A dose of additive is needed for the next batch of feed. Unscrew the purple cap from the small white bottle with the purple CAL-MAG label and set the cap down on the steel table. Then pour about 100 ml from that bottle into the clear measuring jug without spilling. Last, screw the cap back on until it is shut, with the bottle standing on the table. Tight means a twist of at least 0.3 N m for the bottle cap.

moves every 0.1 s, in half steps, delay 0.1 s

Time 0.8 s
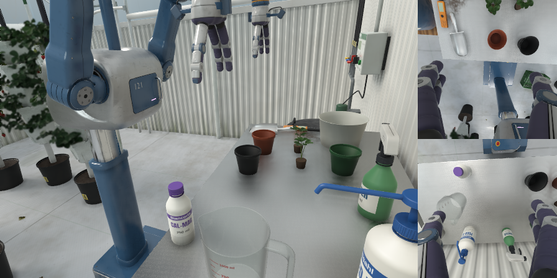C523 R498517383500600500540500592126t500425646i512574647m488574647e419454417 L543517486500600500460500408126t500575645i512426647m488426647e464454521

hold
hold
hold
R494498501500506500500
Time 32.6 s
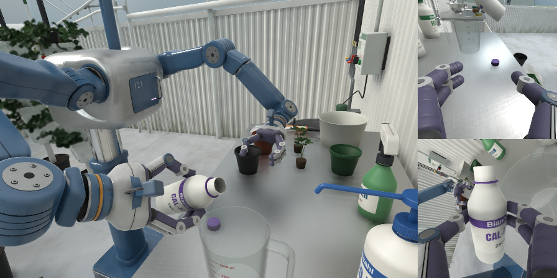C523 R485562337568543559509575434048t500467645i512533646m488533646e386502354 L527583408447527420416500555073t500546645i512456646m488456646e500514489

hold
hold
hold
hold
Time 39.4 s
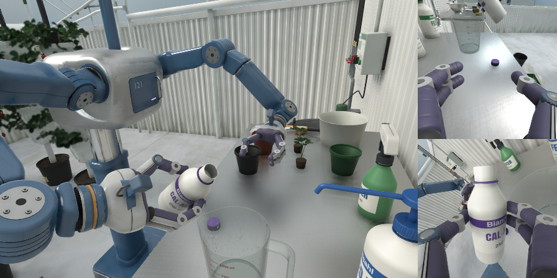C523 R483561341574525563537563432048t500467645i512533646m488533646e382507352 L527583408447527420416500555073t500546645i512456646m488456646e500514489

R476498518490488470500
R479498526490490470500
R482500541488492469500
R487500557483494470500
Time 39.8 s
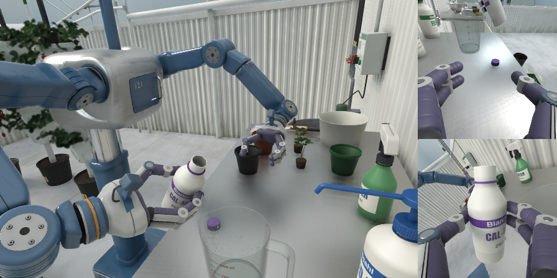C523 R482563346573512568557545431048t500467645i512533646m488533646e383509352 L527583408447527420416500555073t500546645i512456646m488456646e500514489

R495504570481498470500
R504508576483500472500
R514518576484500475500
R523526570484500479500
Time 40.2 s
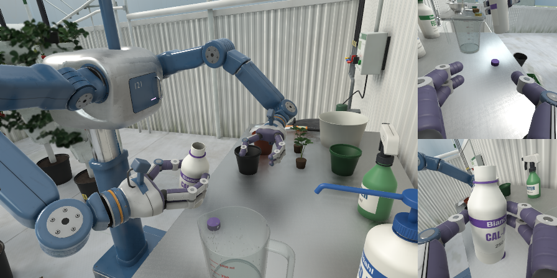C523 R485565360573505568565524428048t500467645i512533646m488533646e381511351 L527583408447527420416500555073t500546645i512456646m488456646e500514489

R532534565485502483500
R535536560488502486500
R542540559490502486500
R547542552492502488500
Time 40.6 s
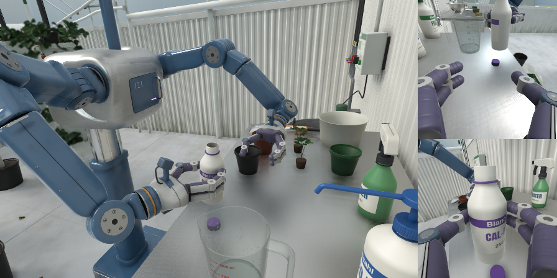C523 R494574374574502567567508426048t500467645i512533646m488533646e399506353 L527583408447527419416500555073t500546645i512456646m488456646e500514489

R553546545493502493500t500528490i500477494m500477494
R554550537495502495500
R547548529497502495500
R537542521
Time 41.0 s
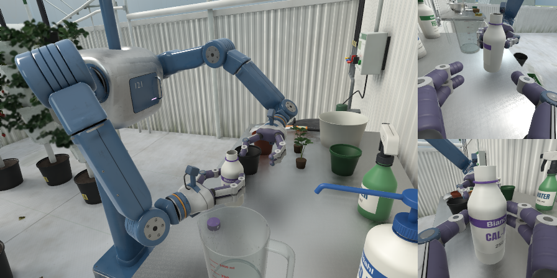C523 R506585383575500567567501425048t500467645i512533646m488533646e426509360 L527583408447527419416500555073t500546645i512456646m488456646e500513489

R522532510
R509522504
R500512502
R496508499
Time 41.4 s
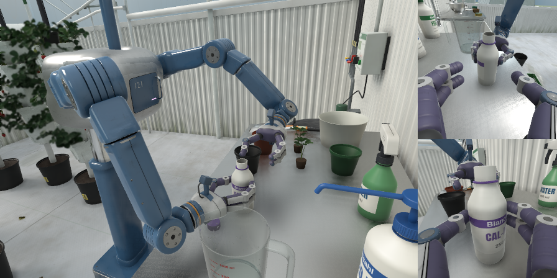C523 R512592386575499566566501425048t500468645i512533646m488533646e438517366 L527583408447527420416500555073t500546645i512456646m488456646e500514489

hold
R494500499498500500500t500522494i500483496m500483496
Rt500507498i500494499m500494499
Rt500499500i500501500m500501500
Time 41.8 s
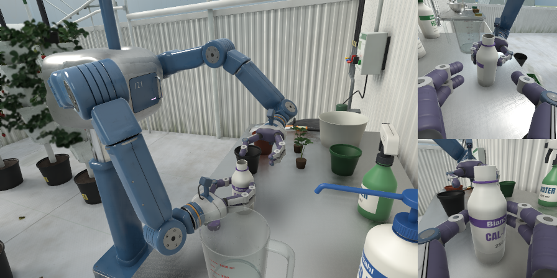C523 R512593386575499566566500425049t500467645i512533646m488533646e438517366 L527583408447527420416500555073t500546645i512456646m488456646e500514489

Rt500497500i500503500m500503500
Rt500496500i500505500m500505500
Rt500489500i500511500m500511500
Rt500489500i500509500m500509500
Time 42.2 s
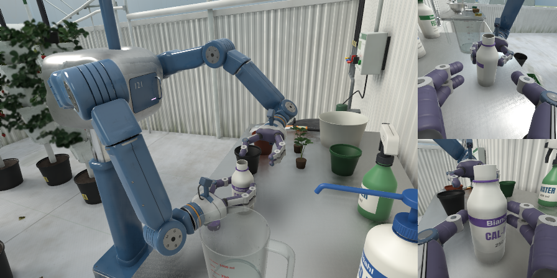C523 R511593386575499567567500425057t500463645i512537646m488537646e438518366 L527583408447527420416500555073t500546645i512456646m488456646e500514489

Rt500493500i500506500m500506500
Ri500501500m500501500
hold
R494498499
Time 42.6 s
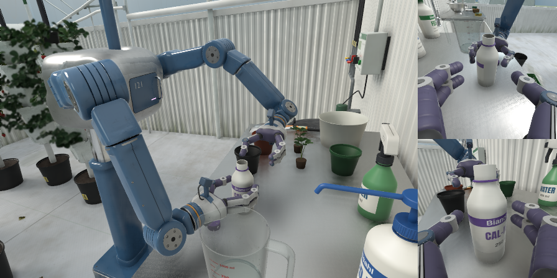C523 R511593386575499566566500425073t500454645i512544646m488544647e438518366 L527583408447527420416500555073t500546645i512456646m488456646e500514489

R491498494
R486496489
R475490481
R464486473
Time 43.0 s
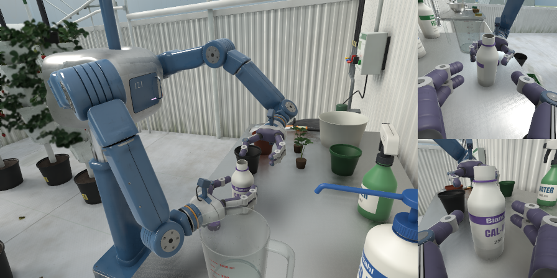C523 R509592383575499566566500425073t500454645i512544646m488544647e435517364 L527583408447527420416500555073t500546645i512456646m488456646e500514489

R452482462
R443476455t500507501i500494500m500494500
R437466447498500500500t500504501i500498500m500498500
R437460447492498499500t500514499i500490499m500490499
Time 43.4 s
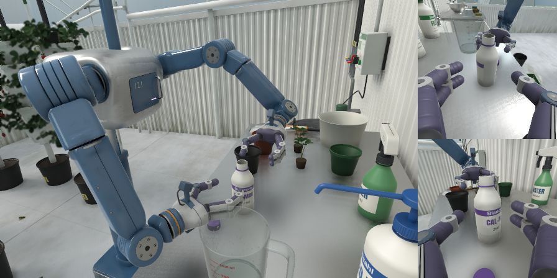C523 R500588375575499566566500425067t500457645i512542646m488542647e426515359 L527583408447527420416500555073t500546645i512456646m488456646e500514489

R454464465474494489500t500505500i500495500m500495500
R473472483455490477500t500505500i500495500m500495500
R485478491448488474500t500504500i500497500m500497500
R485480491448488474500t500516497i500489499m500489499
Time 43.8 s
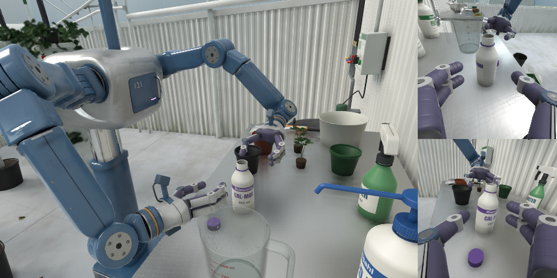C523 R492582369571508570569469434053t500465645i512535646m488535646e408509354 L527583408447527420416500555073t500546645i512456646m488456646e500514489

R484482489448488472500t500504499i500496500m500496500
R482482488446486471500t500497501i500500501m500500501
R483486491446484473500m500503501
R485488493444482473500
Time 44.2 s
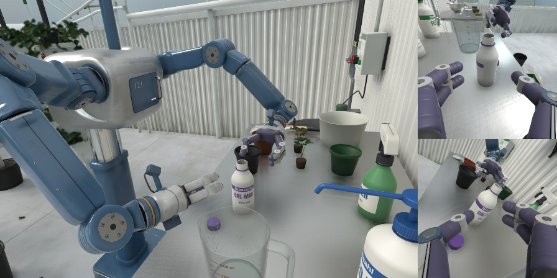C523 R490579367567520572564436458045t500470645i512531647m488531647e402506353 L527583408447527420416500555073t500546645i512456646m488456646e500514489

R487492495444478473500i500501500m500501500
R486496497444476475500t500499500
R488498500447474478500
R487500502449472480500
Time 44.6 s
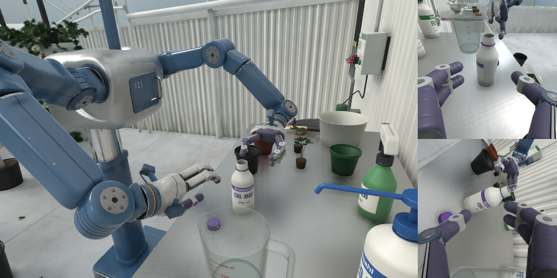C523 R489579366559539570549413506049t500466646i512533647m488533647e397501354 L527583408447527420416500555073t500546645i512456646m488456646e500514489

R489506504446470482500
R489508506446468484500
R489510506448464486500
R489512506451462491500
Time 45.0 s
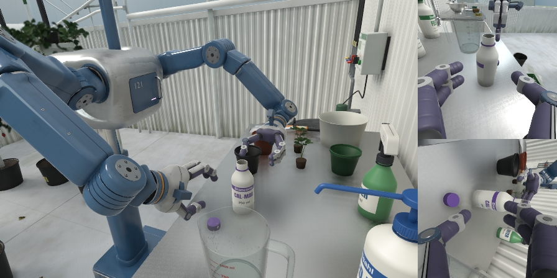C523 R489582367551557565532418546050t500466646i512533647m488533647e398496356 L527583408447527420416500555073t500546645i512456646m488456646e500514489

R491514506451460493500
R493516507451456493500
R493518507452454495500
R492518509452450497500
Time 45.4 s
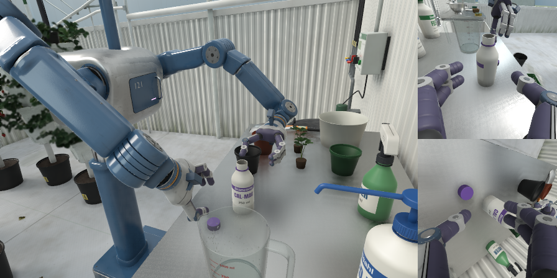C523 R489587368535576554505440580050t500466646i512533647m488533647e405489361 L527583408447527420416500555073t500546645i512456646m488456646e500514489

R495516507455450500500
R497516507457450502500
R497518507457448502500
R499518506458444504500
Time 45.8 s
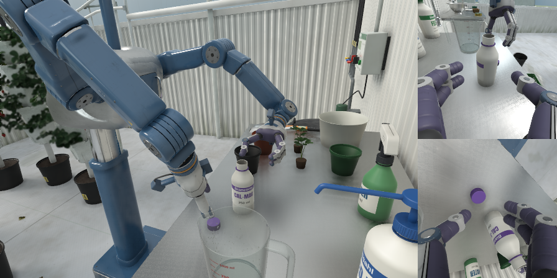C523 R489592369516593533465474590050t500466646i512533647m488533647e421480373 L527583408447527420416500555073t500546645i512456646m488456646e500514489

R503514507462446505500
R503514507464448505500
R505512507469450504500
R505508507475456505500
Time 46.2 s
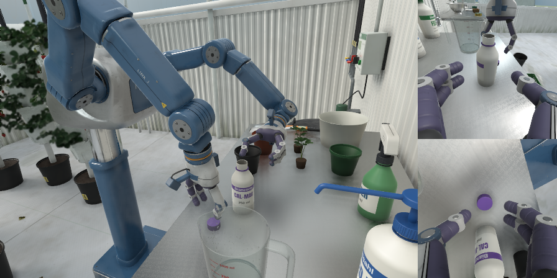C523 R490596370504599513434493575050t500466646i512533647m488533647e431477383 L527583408447527420416500555073t500546645i512456646m488456646e500514489

R501506504481468504500
R500504502487478504500
R498502502494488501500
R496500499498496500500
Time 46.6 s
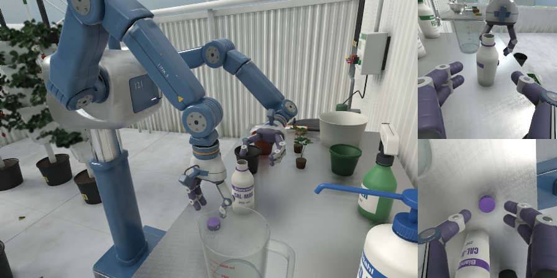C523 R492597371499600500419499559050t500466646i512533647m488533647e438476392 L527583408447527420416500555073t500546645i512456646m488456646e500514489

R496498499
hold
hold
hold
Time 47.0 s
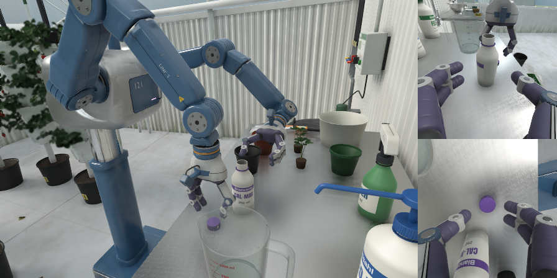C523 R492598371500600500419499558050t500466646i512533647m488533647e439476393 L527583408447527420416500555073t500546645i512456646m488456646e500514489

hold
R494496499
R494496497
hold
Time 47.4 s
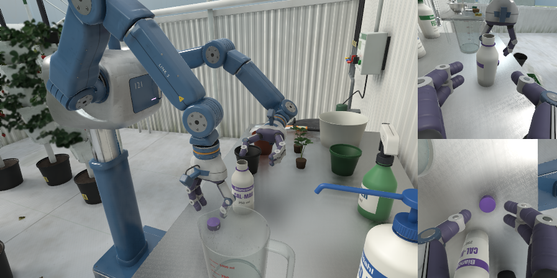C523 R492597371500600500419499558050t500466646i512533647m488533647e438476392 L527583408447527420416500555073t500546645i512456646m488456646e500514489

R494498499
hold
hold
R496504501 L486502497
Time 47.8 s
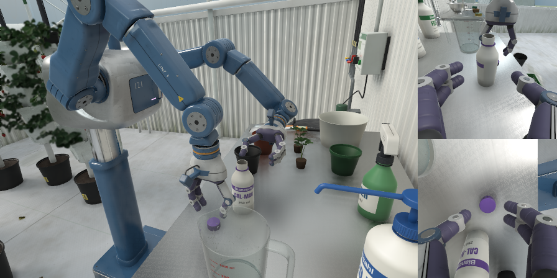C523 R492597371500600500419499558050t500466646i512533647m488533647e438476392 L527583408447527420416500555073t500546645i512456646m488456646e500514489

R498512502 L481508490
R498522502 L474514479
R500530502 L465520469
R500534502 L460524462
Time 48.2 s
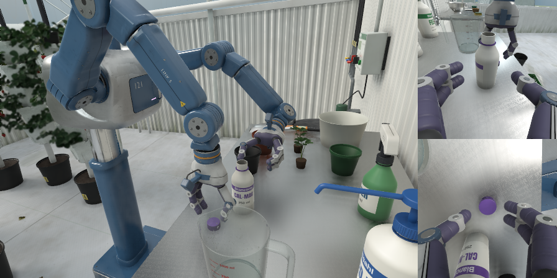C523 R492601371499600500419499558050t500466646i512533647m488533647e440478392 L524586404447527420416500555073t500546645i512456646m488456646e499515487

R498534502 L461522460
R496526501 L462516464
R494516501 L465508469500500500500
R496508499 L464504473
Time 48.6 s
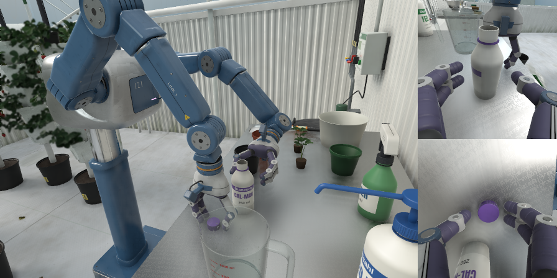C523 R493608372500600500419499558050t500466646i512533647m488533647e444483392 L517591394447527420417500555073t500546645i512456646m488456646e495521481

R494504499t500505500i500495500m500495500 L468502476
L475498483
Rt500506500i500495500m500494500 L480496490
Rt500506500i500494500m500494500 L484498499
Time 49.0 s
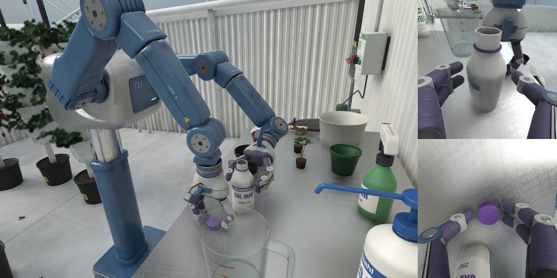C523 R493609372500600500419499558043t500470646i512529647m488529647e445483391 L514592389447527420417500555073t500546645i512456646m488456646e493523478

Rt500506500i500494500m500494500
R496498501t500506500i500494500m500494500
Rt500506500i500494500m500494500 Lt500494500i500506500m500506500
Rt500506500i500494500m500494500 Lt500488500i500512500m500512500
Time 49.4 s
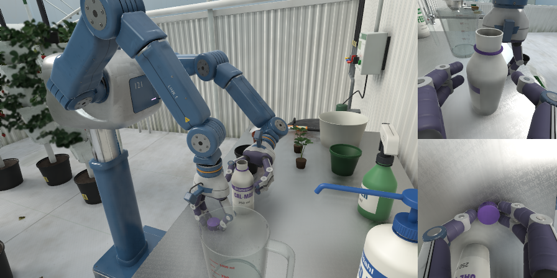C523 R493609372500600500419500558029t500477646i512523647m488522647e445483392 L514592388447527420416500555071t500545645i512456646m488457646e493523478

Rt500501500i500499500m500494500 L487498506t500488500i500512500m500512500
Rt500512496i500491497m500491497 Lt500496500i500503500m500503500
Rt500523489i500483493m500484493 Lt500494499i500504499m500505499
Rt500532484i500476490m500477490 Lt500482496i500512498m500514498
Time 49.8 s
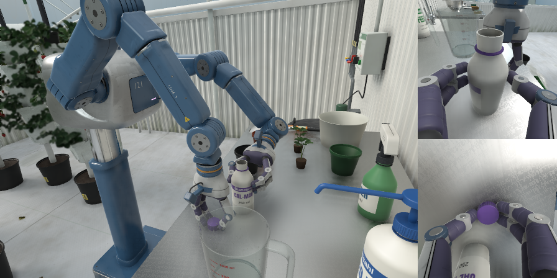C523 R493609372500600500419500558026t500478646i512521647m488520647e445483392 L514592388447527420416500555055t500537645i512465647m488464647e493523478

Lt500470491i500522495m500523495
Rm500476490 Lt500470490i500522494m500523494
Lt500468489i500525493m500526493
hold
